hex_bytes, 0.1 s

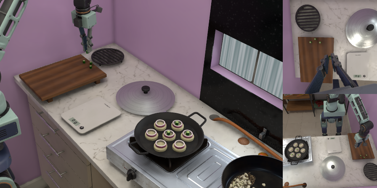R -234 889 1643, 3 100 6, 81 1 -58, 12. Base. Camera 1101, 1 57 82, 100 -2 0

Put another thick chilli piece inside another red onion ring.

7A292E7F97F07FC886E9E800800800
